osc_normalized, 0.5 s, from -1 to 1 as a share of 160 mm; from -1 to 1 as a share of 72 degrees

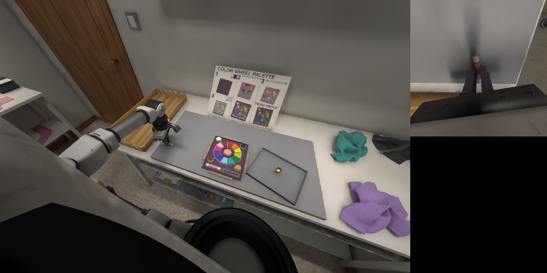R 550 424 795, 0 0 -100, -94 -35 0, 11. Base. Camera 239 36 1361, 59 30 -75, 46 -89 0

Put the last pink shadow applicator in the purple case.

[-0.003, -0.186, 0.221, 0.000, 0.000, -0.014, 0.86, 0.000, 0.000, 0.000]
